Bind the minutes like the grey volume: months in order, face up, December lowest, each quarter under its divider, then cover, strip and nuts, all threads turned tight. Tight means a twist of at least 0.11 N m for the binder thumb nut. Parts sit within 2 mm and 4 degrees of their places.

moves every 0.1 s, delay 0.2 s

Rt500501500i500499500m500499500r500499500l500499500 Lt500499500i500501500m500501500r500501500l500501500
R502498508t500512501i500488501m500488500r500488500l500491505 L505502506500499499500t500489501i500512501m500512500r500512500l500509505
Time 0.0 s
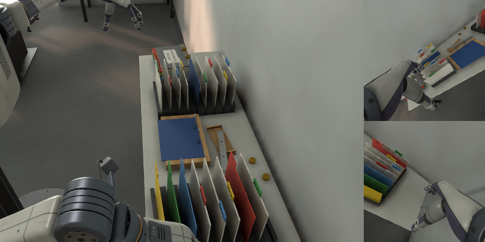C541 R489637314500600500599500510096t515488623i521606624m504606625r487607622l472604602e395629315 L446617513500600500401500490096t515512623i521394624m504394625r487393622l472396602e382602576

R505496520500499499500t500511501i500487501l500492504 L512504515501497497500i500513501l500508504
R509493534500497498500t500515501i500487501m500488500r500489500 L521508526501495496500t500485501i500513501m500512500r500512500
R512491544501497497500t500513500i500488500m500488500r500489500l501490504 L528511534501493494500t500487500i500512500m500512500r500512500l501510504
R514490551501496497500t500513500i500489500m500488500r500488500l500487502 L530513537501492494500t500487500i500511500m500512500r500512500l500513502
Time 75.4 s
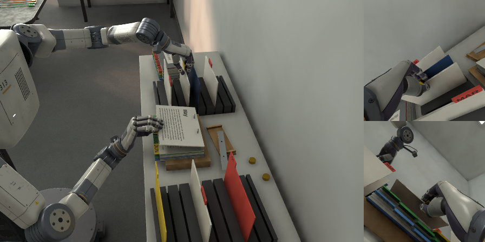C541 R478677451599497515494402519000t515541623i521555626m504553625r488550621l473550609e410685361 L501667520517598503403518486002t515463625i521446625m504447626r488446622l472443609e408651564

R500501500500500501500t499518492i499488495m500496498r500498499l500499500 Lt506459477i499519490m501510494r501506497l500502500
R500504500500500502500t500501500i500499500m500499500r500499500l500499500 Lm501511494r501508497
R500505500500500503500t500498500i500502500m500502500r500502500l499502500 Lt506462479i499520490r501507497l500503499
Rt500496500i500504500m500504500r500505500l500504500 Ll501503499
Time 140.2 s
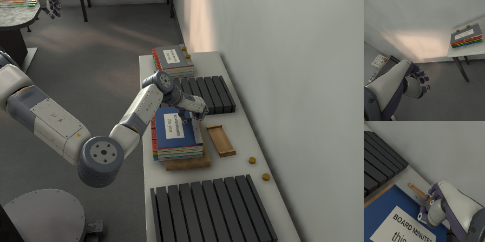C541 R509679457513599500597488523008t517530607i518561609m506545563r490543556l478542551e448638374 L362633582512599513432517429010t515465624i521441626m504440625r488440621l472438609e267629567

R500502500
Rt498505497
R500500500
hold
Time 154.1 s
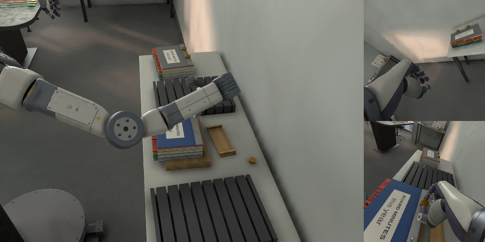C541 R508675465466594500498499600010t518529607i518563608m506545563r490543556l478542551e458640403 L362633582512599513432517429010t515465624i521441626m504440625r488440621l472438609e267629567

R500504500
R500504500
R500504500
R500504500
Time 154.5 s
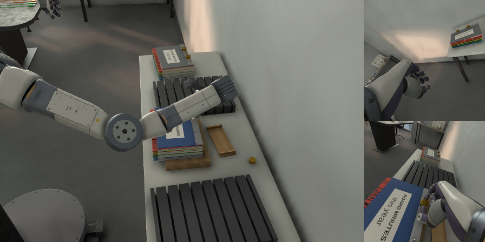C541 R507677465466594500499499600010t518529607i518563608m506545563r490543556l478542551e457641402 L362633582512599513432517429010t515465624i521441626m504440625r488440621l472438609e267629567

hold
hold
hold
hold
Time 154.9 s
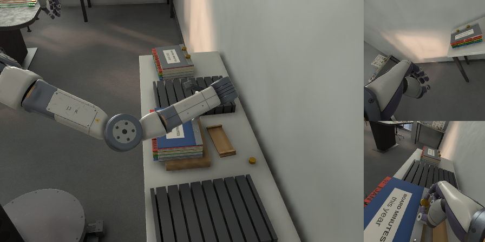C541 R507679465466594500499499600010t518529607i518563608m506545563r490543556l478542551e457642402 L362633582512599513432517429010t515465624i521441626m504440625r488440621l472438609e267629567

hold
R500500499500512500500
R500500498500526500500
R501501497499541500500
R501501496499550500500
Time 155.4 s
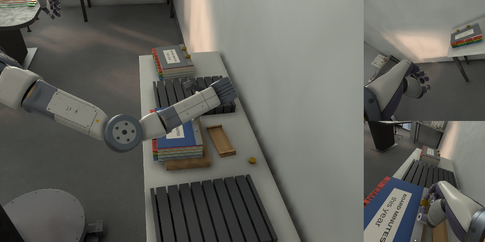C541 R507679465466594502504500600010t518529607i518563608m506545563r490543556l478542551e456642400 L362633582512599513432517429010t515465624i521441626m504440625r488440621l472438609e267629567

R499501497500553500500e475507450
R499500498501552500500e472520470
R498501497501551500500e474526487
R498501497500552500500
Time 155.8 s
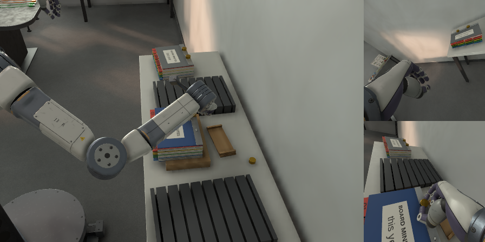C541 R508679465473594520562501578010t518529607i518563608m506545563r490543556l478542551e447646381 L362633582512599512432517429010t515465624i521441626m504440625r488440621l472438609e267629567

R498501498500553500500
R498501498500555499500e488531529
R498500498500558499500
R498500499500559500500
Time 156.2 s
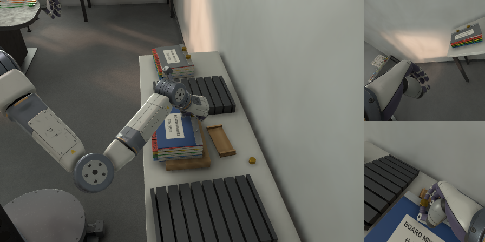C541 R508679465497594534600500509010t518529607i518563608m506545563r490543556l478542551e438659383 L362633582512599513432517429010t515465624i521441626m504440625r488440621l472438609e267629567

R498500500500559500500
R498500500500559500500
R500499501500553499500t499511494e495508574
R500499501499540500500e480511575
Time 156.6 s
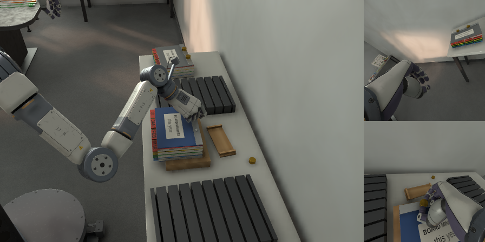C541 R508679465520594528581500442010t519529607i518562608m506545563r490543556l478542551e437667401 L362633582512599513432517429010t515465624i521441626m504440625r488440621l472438609e267629567

R500499500499529500500e472510570
R500500499500524501500e474504562
R499500499500523500500e481496552
R500500498499526500500e486488552
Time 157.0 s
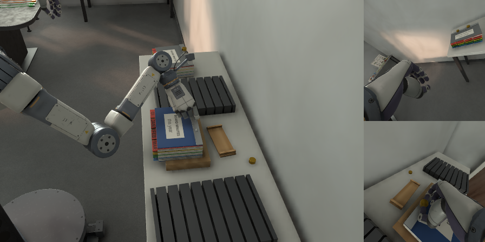C541 R508679465532594512534500406010t517529607i518562608m506545563r490543556l478542551e431672430 L362633582512599513432517429010t515465624i521441626m504440625r488440621l472438609e267629567

R500500498499538500500e489471566
R500500499499549500500e497450574
R500500500499550500500e508438562
R500501499499546500500e520435543
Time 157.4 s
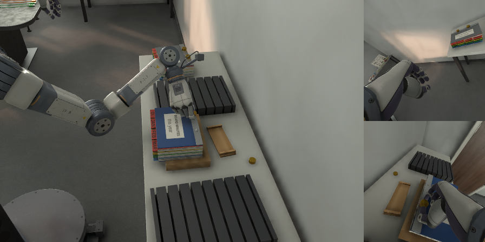C541 R508679465534594499495501400010t517528607i518562608m506545563r490543556l478542551e426666454 L362633582512599513432517429010t515465624i521441626m504440625r488440621l472438609e267629567

R500501499500539500500t501507497i502493496e525439525
R500500499500527500500t500501500i500499500e522455510
R500500499500516500500t500498500i500502500
R500500498500508499500t499495501i499504500
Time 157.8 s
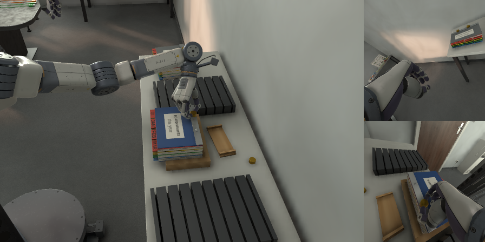C541 R507679465526594478437499422010t517529607i518562608m506545563r490543556l478542551e432641473 L363633582512599513432517429010t515465624i521441626m504440625r488440621l472438609e267629567

R500501498500503499500t499495500i499505500e502496501
hold
Rt500498499i500502500
R501500499t500501499i500502499m500499504r500498503l500499503
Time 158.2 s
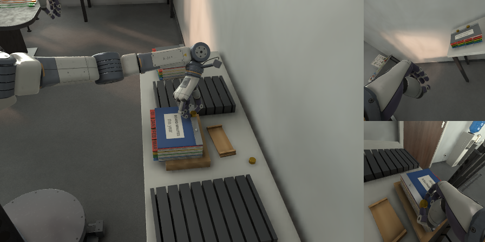C541 R507679465523594474426500432016t516524608i517566608m506545563r490543556l478542551e436634473 L362633582512598513432517429010t515465624i521441626m504440625r488440621l472438609e267629567

Rt501502499i500501499m500498507r500499503
Rm500499509r500498507l501498506
R500500500500496501500l501499503
R500500499499484503500m500501504r500500504l500500502e488520500
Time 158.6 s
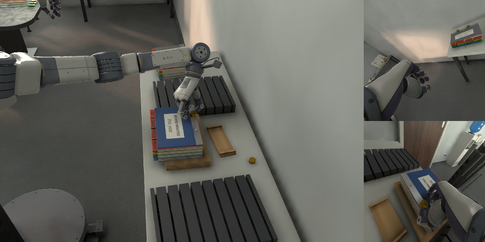C541 R507679464523594475426500432017t516524607i517569608m506544566r490542558l478541553e436634474 L362633582512599513432517429010t515465624i521441626m504440625r488440621l472438609e267629567

R501500498499470504500r500500502l500500502e476540496
R501501497500454504500r500500502e468562483
R501500498501444504500t500501500m500500501e470571463
R500501499501439505500l501500501e479568446
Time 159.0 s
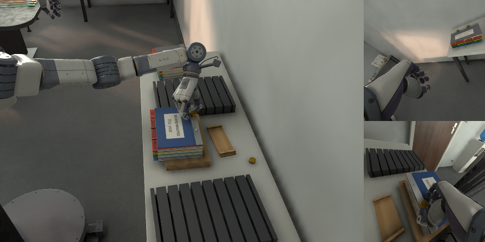C541 R507679464525595479442497419017t517525607i517569608m506544573r490541564l478540556e431642473 L362633582512599513432517429010t515465624i521441626m504440625r488440621l472438609e267629567

R501501499500438505500r500499501l501500501e485555442
R501501499498437505500e488543444
R502500499497438504500
R502499499497439504500l500499501e496524450
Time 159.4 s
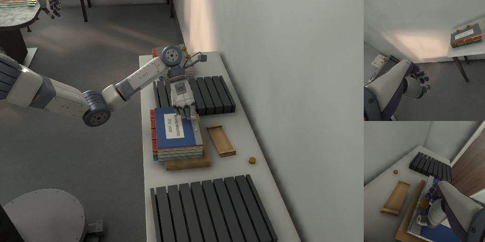C541 R508679464526596502519497402016t517525607i517569608m506544574r490541565l479540558e421667456 L362633582512599513432517429010t515465624i521441626m504440625r488440621l472438609e267629567

R503499498497439503500
R504499497496438502500
R504499498496438501500
R504498499496439500500
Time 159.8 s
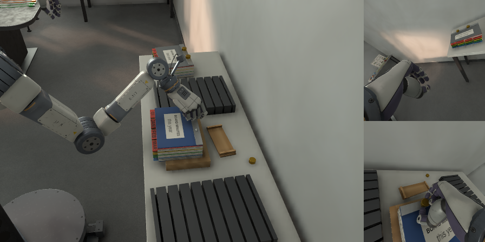C541 R507680465512598515586497450016t517526607i517569608m506544574r490540566l479539559e419678436 L362633582512599512432517429010t515465624i521441626m504440625r488440621l472438609e267629567

R503499499496440499500
R503499499497439498500
R504499499498439497500
R504498499498439497500
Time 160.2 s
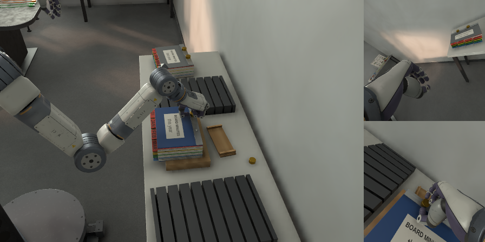C541 R507680465498599510590497543016t517526607i517569608m506544574r490540566l478539559e428675413 L362633582512598513432517429010t515465624i521441626m504440625r488440621l472438609e267629567

R503498499499440497500
R502497500500439496500e536466500
R502497500501443496500t500505500i500495500
R502497500502453497500
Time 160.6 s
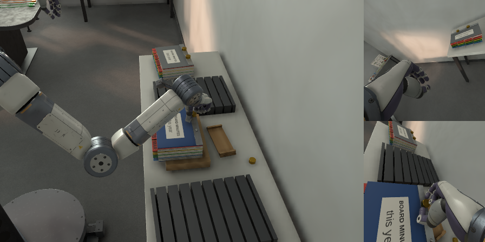C541 R508680466496600504537498593016t517526607i517569608m506544574r490540566l478539559e438667407 L362633582512598513432517429010t515465624i521441626m504440625r488440621l472438609e267629567

R502498499502466498500t500501500i501495500
R502499499501483499500t500498499i501495500
R501499500500495499500t499499499i500498499
Rt500505498i501495497m500500498r500501498l501501499
